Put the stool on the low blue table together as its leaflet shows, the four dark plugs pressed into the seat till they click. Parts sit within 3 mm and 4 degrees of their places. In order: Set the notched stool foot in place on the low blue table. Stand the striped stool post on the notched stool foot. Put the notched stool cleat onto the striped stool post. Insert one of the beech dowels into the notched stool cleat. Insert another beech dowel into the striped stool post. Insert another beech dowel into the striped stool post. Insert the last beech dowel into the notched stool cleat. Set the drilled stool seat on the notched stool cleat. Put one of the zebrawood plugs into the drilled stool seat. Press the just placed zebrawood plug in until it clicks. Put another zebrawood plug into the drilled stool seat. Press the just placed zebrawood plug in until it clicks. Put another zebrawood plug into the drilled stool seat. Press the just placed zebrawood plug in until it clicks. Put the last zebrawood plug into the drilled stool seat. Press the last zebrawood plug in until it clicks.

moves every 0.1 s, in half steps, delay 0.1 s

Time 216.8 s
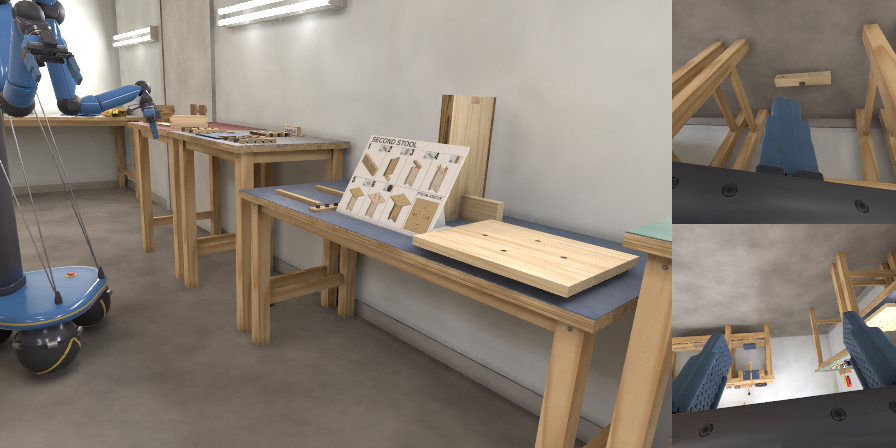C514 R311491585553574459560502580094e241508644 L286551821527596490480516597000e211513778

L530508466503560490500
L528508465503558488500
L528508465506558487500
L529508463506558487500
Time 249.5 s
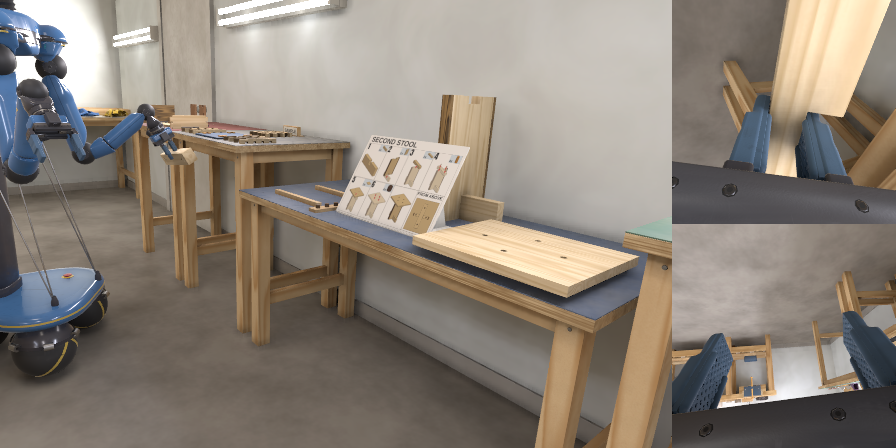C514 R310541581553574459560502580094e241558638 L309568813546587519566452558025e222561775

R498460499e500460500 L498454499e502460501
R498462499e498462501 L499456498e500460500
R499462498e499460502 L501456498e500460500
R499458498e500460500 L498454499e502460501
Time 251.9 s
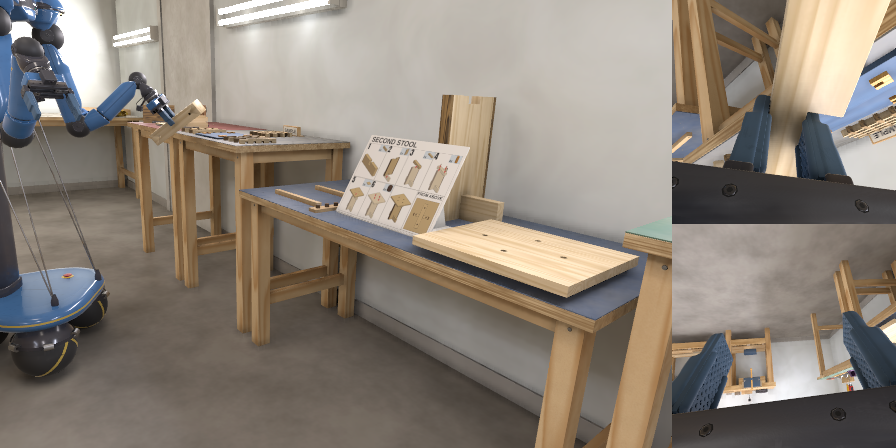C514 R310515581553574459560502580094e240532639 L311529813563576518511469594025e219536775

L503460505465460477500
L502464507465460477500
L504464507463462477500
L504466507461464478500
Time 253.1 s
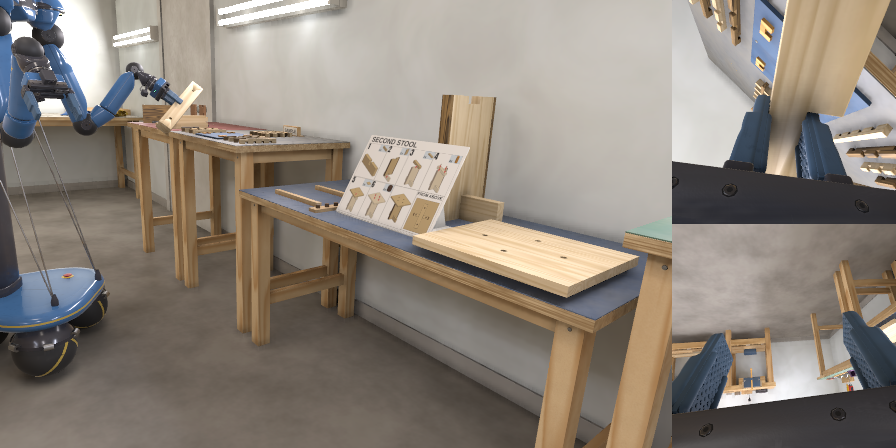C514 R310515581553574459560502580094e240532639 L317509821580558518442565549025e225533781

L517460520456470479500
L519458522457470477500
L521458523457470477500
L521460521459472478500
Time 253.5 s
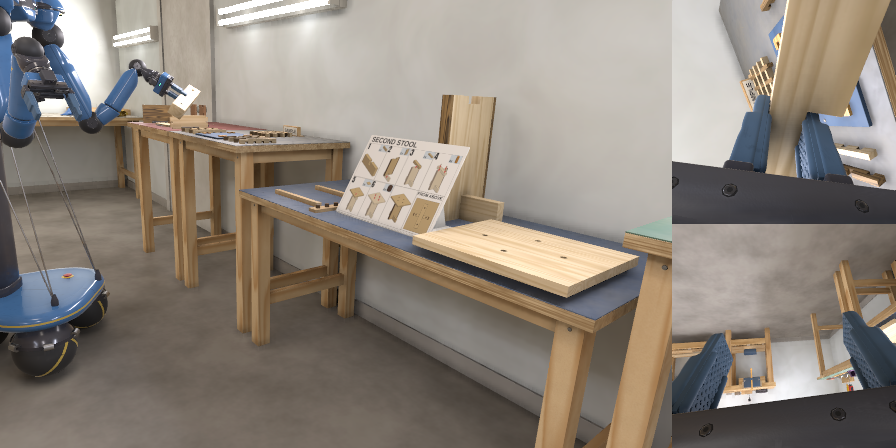C514 R310515581553574459560502580094e240532639 L321501826584551519447584509025e230531785

L511472514475484485500
L501488502
L498494499501500498500
hold
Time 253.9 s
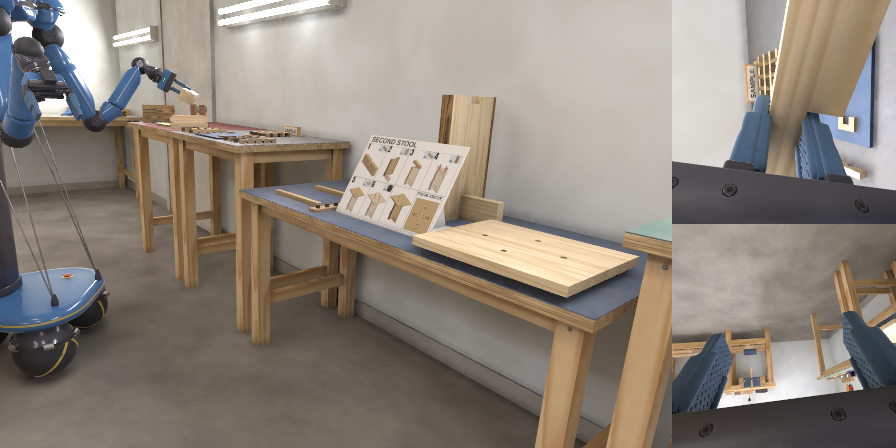C514 R310515581553574459560502580094e240532639 L324497828586547520454588490025e231530787

hold
B502498501
L498496499499498498500 B506496502
L499496498 B510493504
L501496496500500500500 B513490506
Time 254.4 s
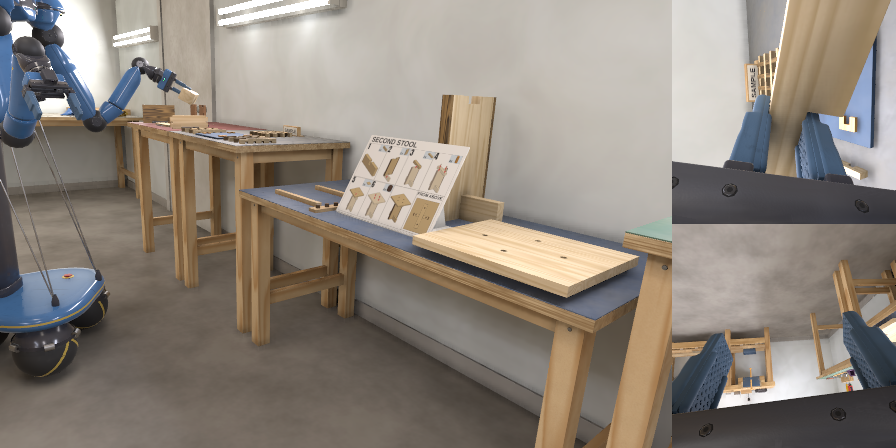C514 R312515581553574459560502580094e243532638 L325497828586547521455588488025e233530785

B517486508
B521484509
B525482511
B527480512
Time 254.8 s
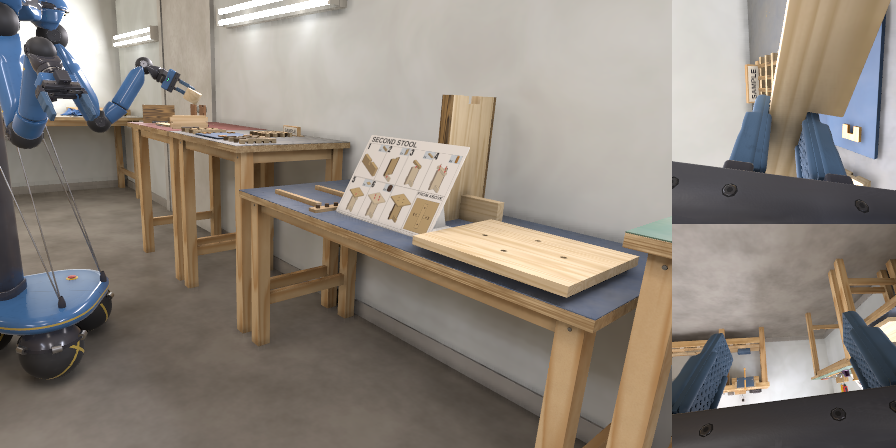C514 R325515579554574460558502582094e255532634 L331497826585547523455588487025e241530781

B530477513
B532475514
B535474515
B537473516
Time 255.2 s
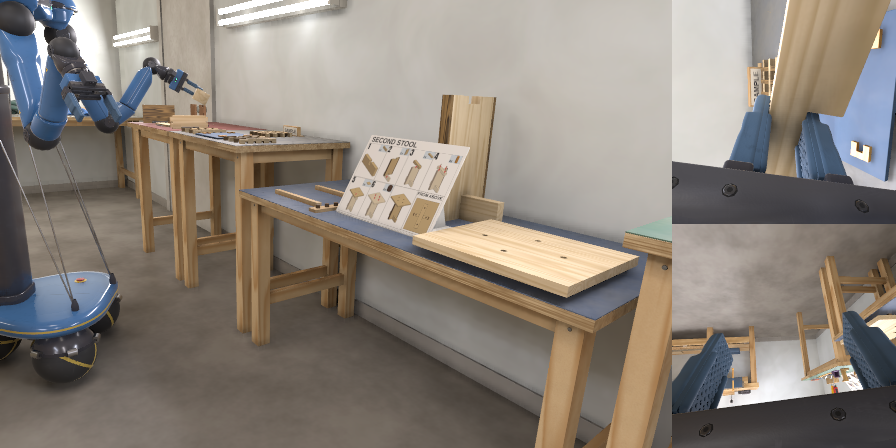C514 R345515576556574463554502584094e274532629 L341497824584547526455588485025e254530775

B538472517
B539471517
B540470517
B540470517
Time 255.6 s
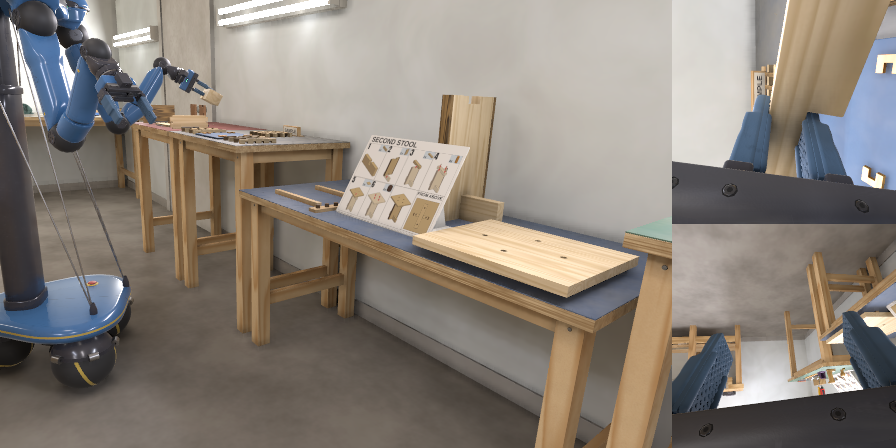C514 R371515575557574466550502587094e298532623 L354497822583547531456588483025e270530768

B539470517
B538471517
B538472517
B537473516
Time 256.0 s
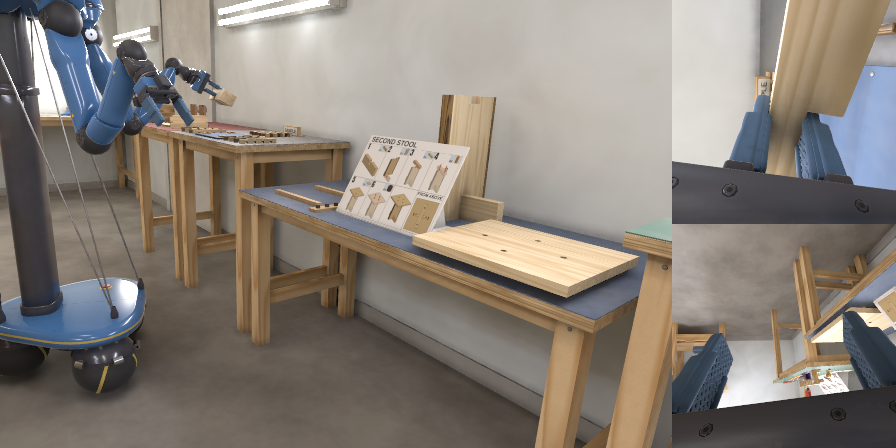C514 R398515574559574469545502589094e322532619 L367497820581547535457588481025e285530762

B535473515
B533475514
B530477514
L496494498 B527480512
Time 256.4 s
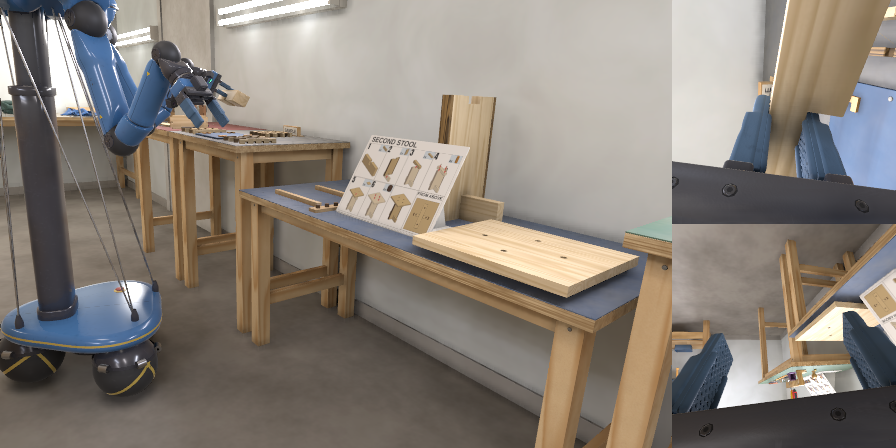C514 R421516575560574471541502591094e342532616 L379497819579547539458588479025e299530758

B524482510
B521484509
B517487508
B514490506
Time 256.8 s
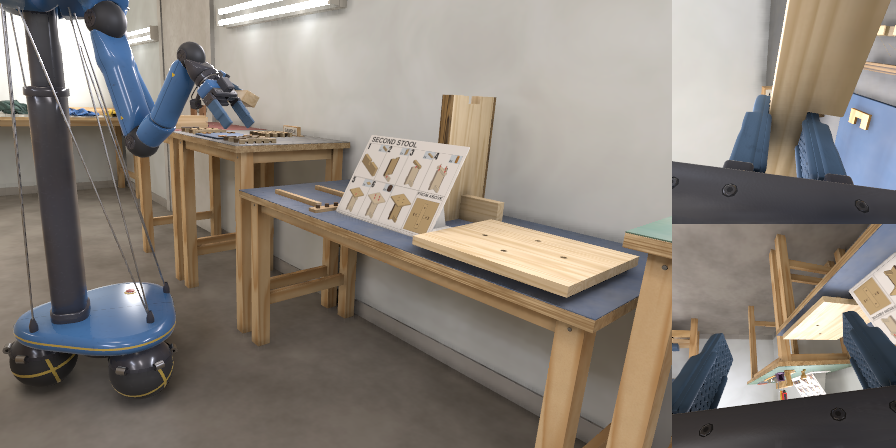C514 R437515577561574473538502593094e355532615 L387497819578547541458588477025e308530756

B510492504
B506495503
hold
B502498500
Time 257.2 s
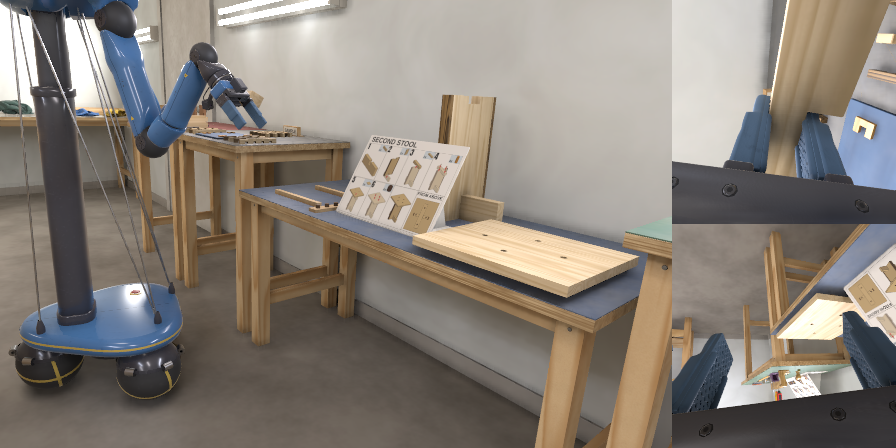C514 R443516577562574474537502593094e359532615 L390497819577547542459588477025e311530755

B504495500
B508491501
B512487501
B515483501
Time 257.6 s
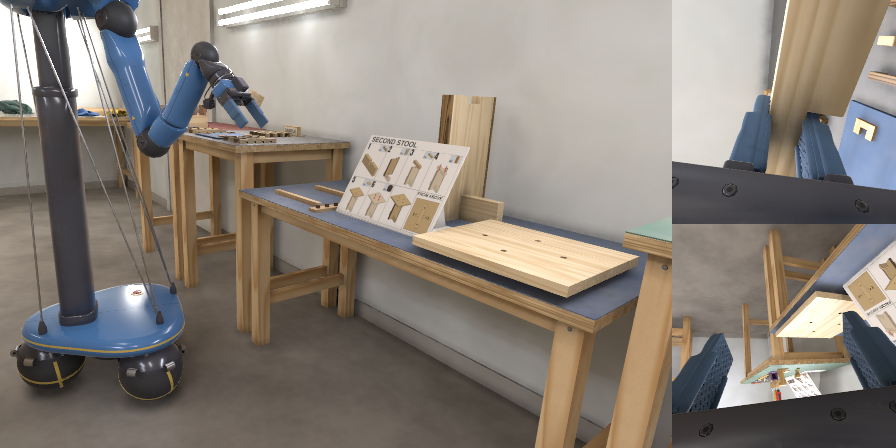C514 R445515576562574474537502593094e364532613 L392497818577547542459588477025e316530753

B517481502
B520478503
B523475503
B525471502
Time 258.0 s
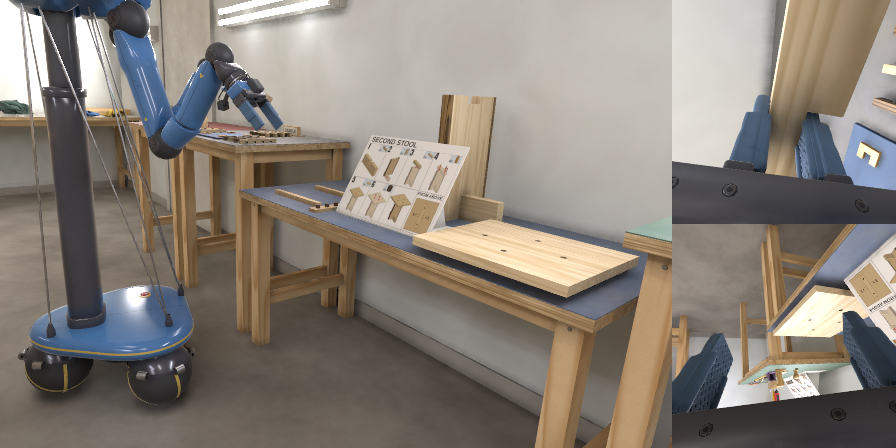C514 R457515572562574475536502593094e376532608 L403497813577547543459588477025e327530748

B527469502
B530467503
B532464504
B534462504
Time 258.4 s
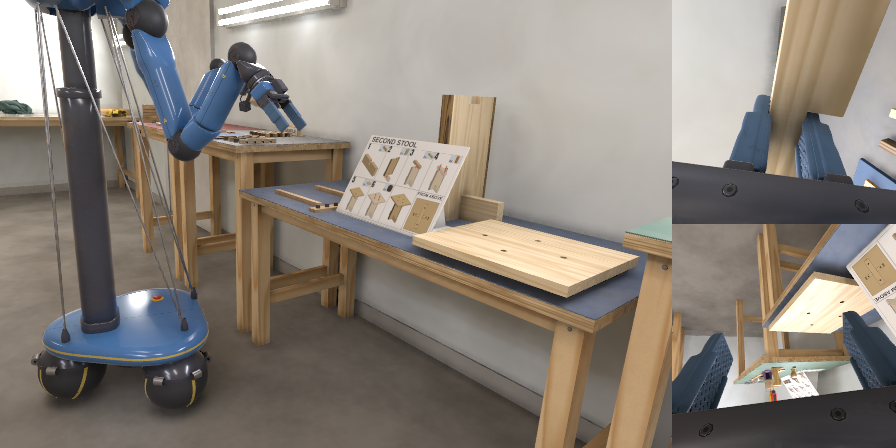C514 R476515565562574475535502594094e395532601 L419497806577547544459588476025e345530740

B536460504
B537459504
B538458504
B539457504
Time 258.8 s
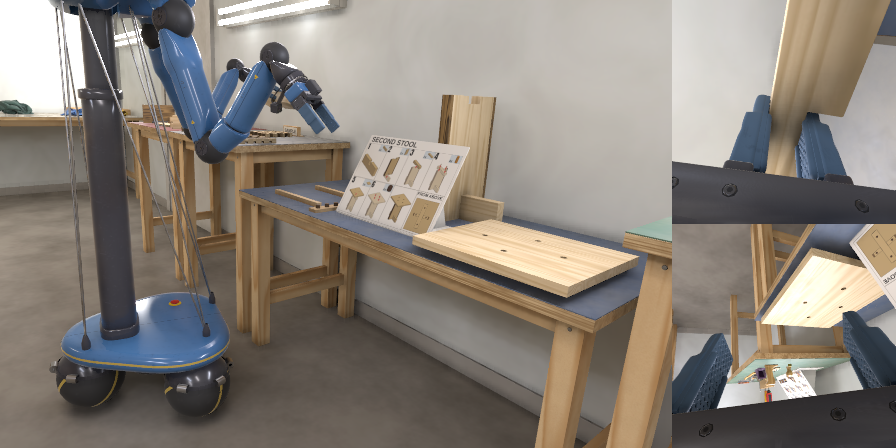C514 R499515558562574476534502594094e418532592 L440497798576547544459588476025e366530730

B539455504
B540455504
B540455504
B540455504
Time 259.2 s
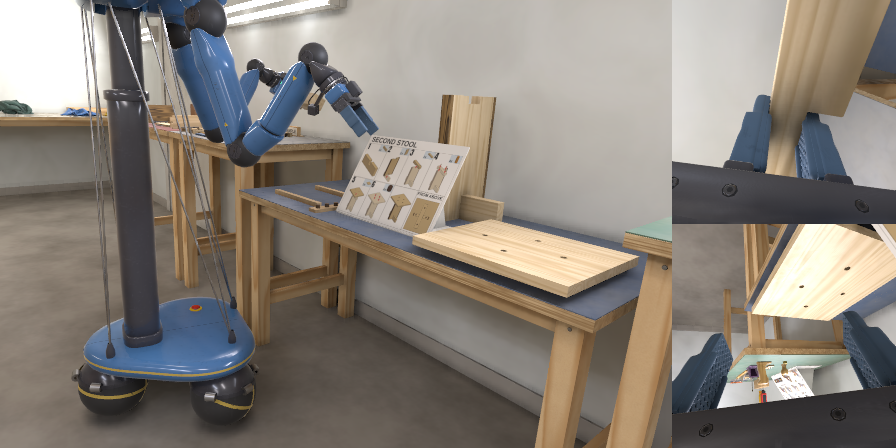C514 R525515550563574477533502594094e444532583 L462497789576547545460588475025e390530720

B540456504
B540457504
B538457504
B537458504
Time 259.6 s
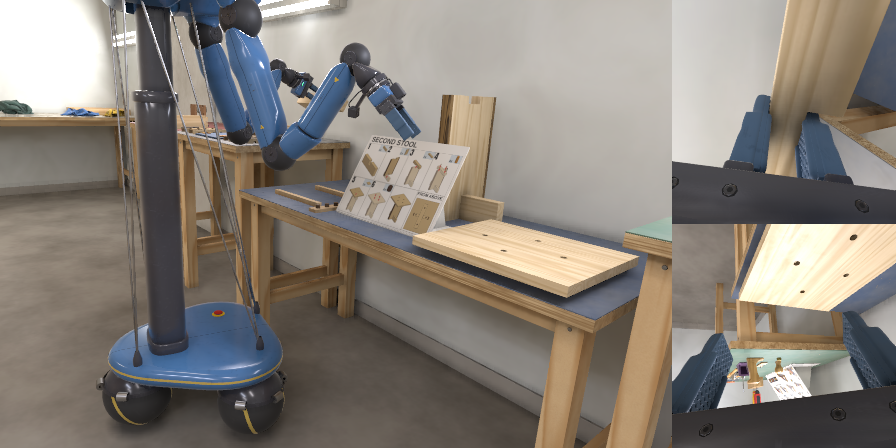C514 R548515543563574477532502595094e463532576 L483497782575547546460588475025e408530713

B536460504
B534462504
B532464504
B531466503
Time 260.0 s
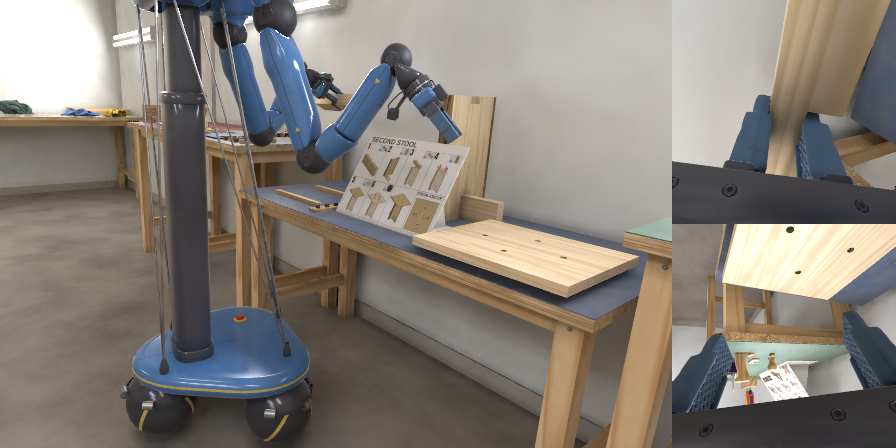C514 R574516535563574478530502595094e491532566 L506497773574547547460588474025e434530703

B529468503
B526471503
B523474502
B521477502
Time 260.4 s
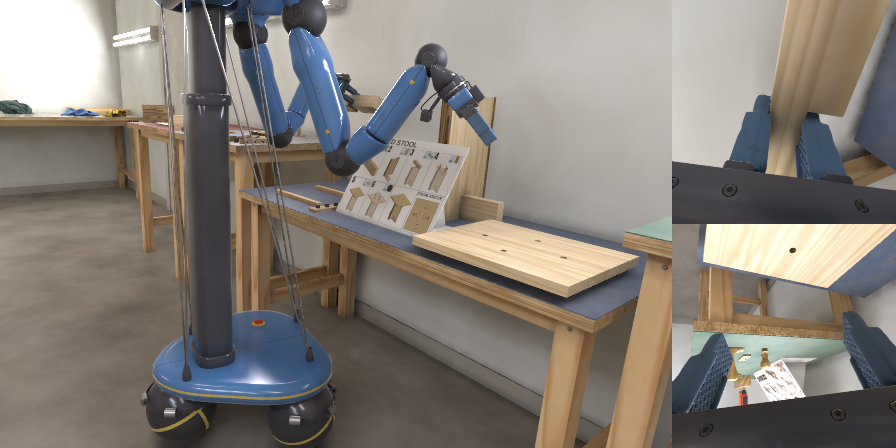C514 R592516530563574479529502596094e508532561 L522497767574547548460588474025e450530697

B518480502
B515483502
B511487501
B509490501
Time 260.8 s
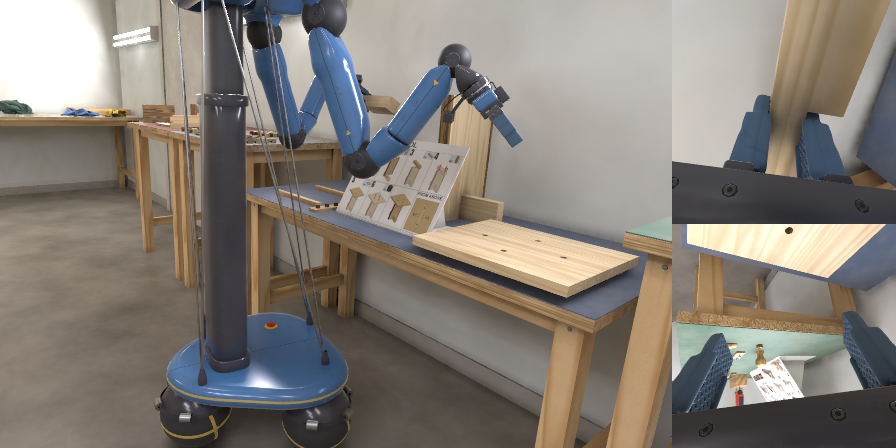C514 R603515527563574479529502596094e518532558 L531497764574547548461588474025e459530693

B506494501
B502497500
hold
hold
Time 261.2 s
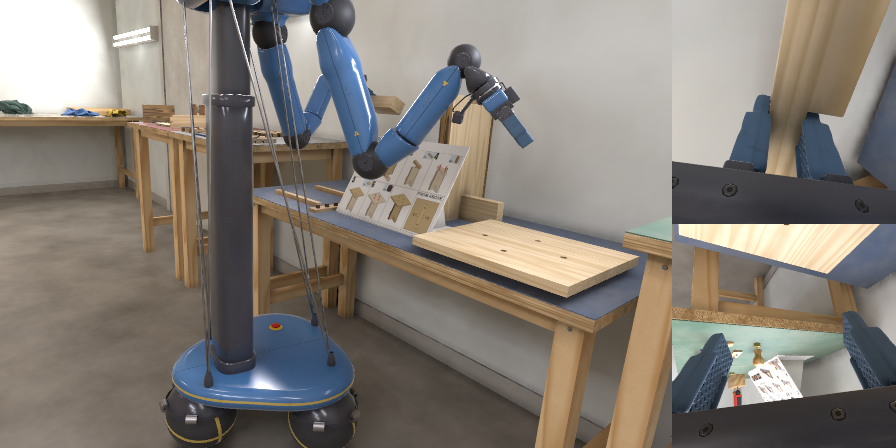C514 R606515526563574479529502596094e520532557 L534497763574547548461588474025e461530692

hold
hold
hold
L501538498502504497500
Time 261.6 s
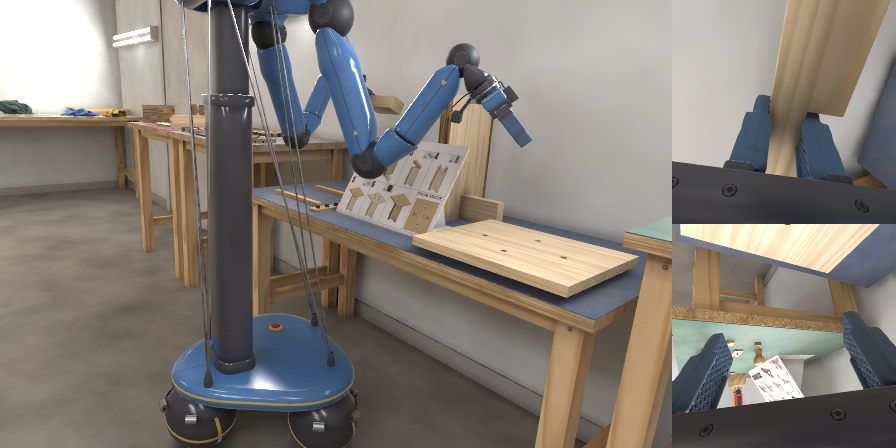C514 R606515526564574479529502596094e520532557 L534497763574547548461588474025e461530692

L501580498504510495500
L495596496503510492500
L494592495504508491500
L493594492505508489500
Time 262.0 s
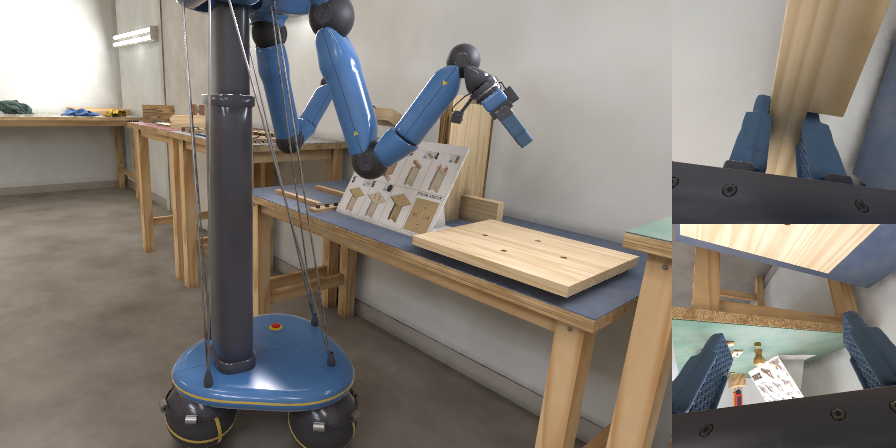C514 R606515526564574479529502596094e520532557 L534514763578543545463590478025e451535680

L494594491504506488500
L498592493505502486500
L500592497506500485500
L500594500505496486500
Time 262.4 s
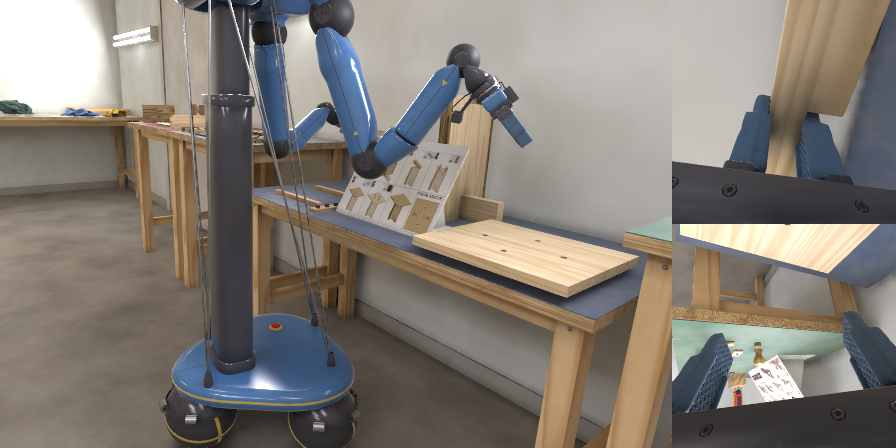C514 R606515526564574479529502596094e520532557 L534535762584534543470594483025e444537670

L500594503504490491500
L497594500504488495500
L494592498504486498500
L492582497503488500500
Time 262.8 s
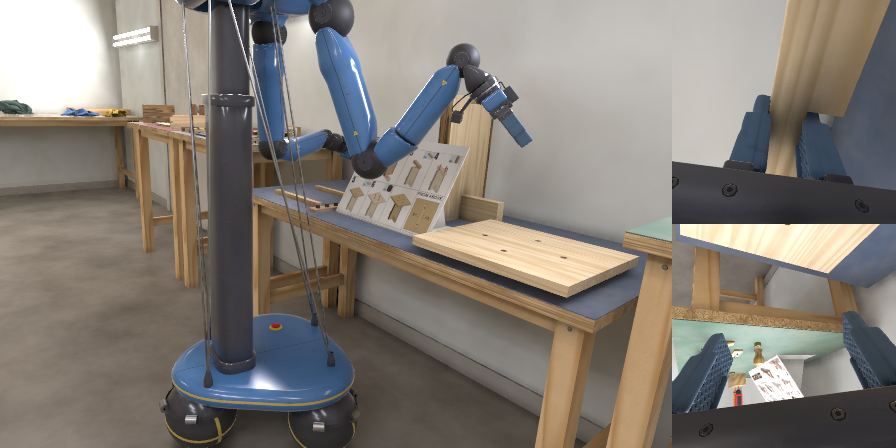C514 R606515526564574479529502596094e520532557 L534557763582528550477596484025e442538666

L492570494
L495560496500498500500
L496550499
L498538499
